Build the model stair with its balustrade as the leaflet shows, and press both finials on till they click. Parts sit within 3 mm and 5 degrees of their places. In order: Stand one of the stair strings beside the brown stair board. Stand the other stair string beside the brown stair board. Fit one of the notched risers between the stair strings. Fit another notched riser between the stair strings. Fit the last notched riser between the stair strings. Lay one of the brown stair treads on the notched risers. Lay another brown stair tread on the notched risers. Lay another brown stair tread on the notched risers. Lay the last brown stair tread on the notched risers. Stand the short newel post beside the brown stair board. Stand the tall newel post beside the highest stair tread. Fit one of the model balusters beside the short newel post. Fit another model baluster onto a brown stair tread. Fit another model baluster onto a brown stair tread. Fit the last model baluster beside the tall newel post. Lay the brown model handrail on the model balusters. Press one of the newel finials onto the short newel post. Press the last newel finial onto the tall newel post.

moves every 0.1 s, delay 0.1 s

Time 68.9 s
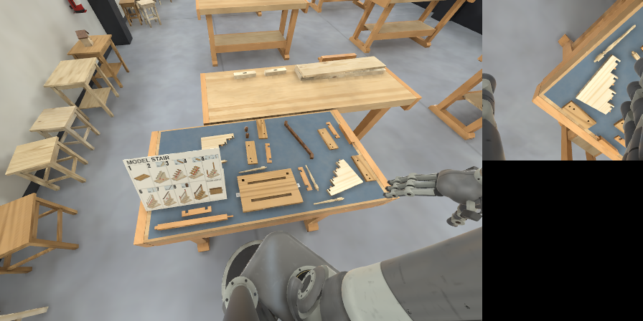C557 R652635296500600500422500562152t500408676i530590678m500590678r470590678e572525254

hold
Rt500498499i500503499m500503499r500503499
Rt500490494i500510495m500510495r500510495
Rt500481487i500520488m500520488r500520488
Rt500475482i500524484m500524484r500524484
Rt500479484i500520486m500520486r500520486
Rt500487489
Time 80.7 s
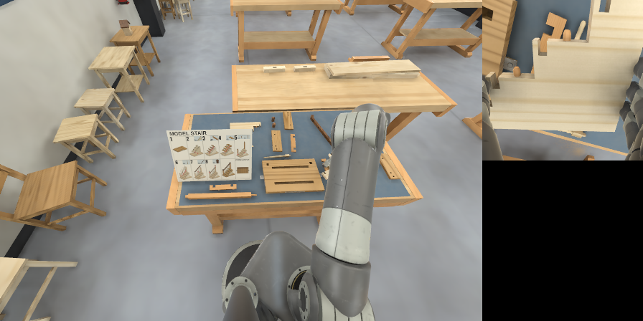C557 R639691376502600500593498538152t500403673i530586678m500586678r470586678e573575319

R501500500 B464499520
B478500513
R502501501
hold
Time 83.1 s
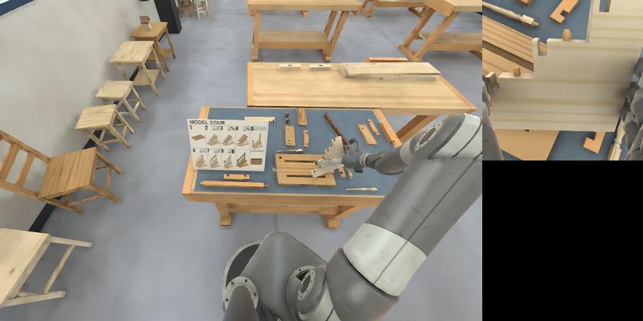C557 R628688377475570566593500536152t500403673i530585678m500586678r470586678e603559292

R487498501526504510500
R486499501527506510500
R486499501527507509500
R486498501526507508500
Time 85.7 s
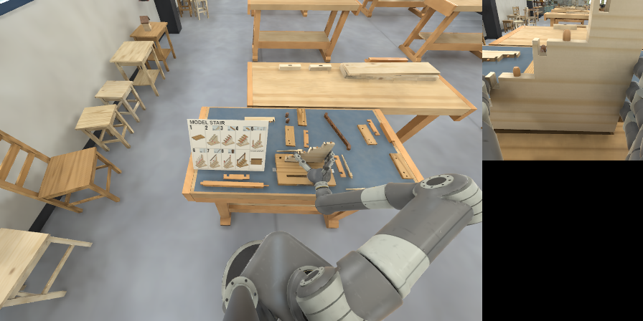C557 R603692383503506600600503497152t500403673i530585678m500586678r470586678e629596287

R500502500
R500503500
R500503500
R500502501
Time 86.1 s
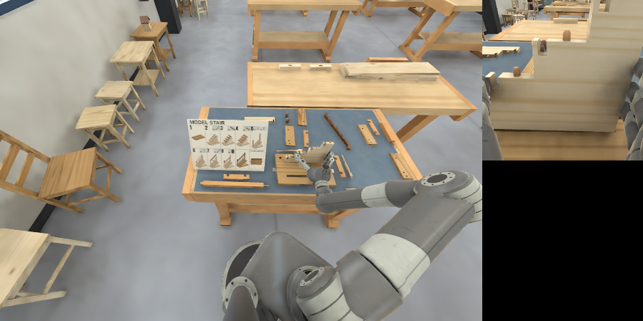C557 R603694383503508600600503497152t500403673i530585678m500586678r470586678e629597288

R500501502
R500500502
R500500502
R501501500501500500500
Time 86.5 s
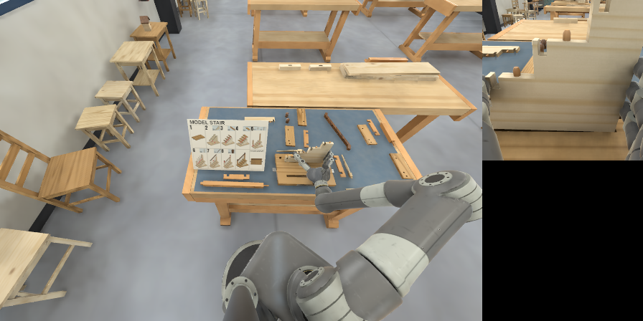C557 R603694384503508600600503496152t500403673i530585678m500586678r470586678e629598288

R502502498503500500500
R503501497504500500500
R503501497504500500500
R501502497504500499500
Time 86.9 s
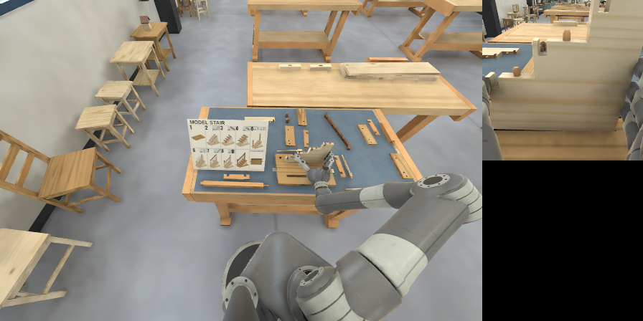C557 R604695383503504600600503497152t500403673i530585678m500585678r470586678e631602287

R499502498503500498500t500536511i500482504m500479505
R499502499502500498500
R499502499
R499501499501500499500
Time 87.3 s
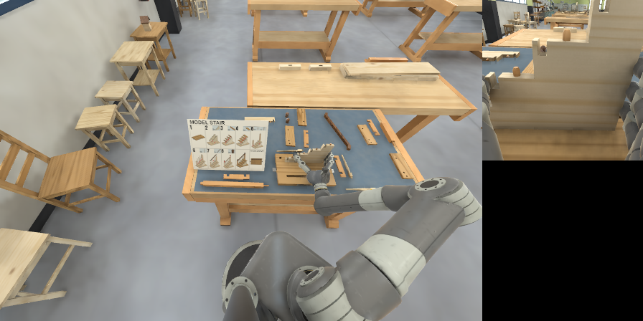C557 R604696382503500600600501497152t500403673i530585678m500585678r470586678e632605287

R500500499
hold
hold
R500501500500501500500
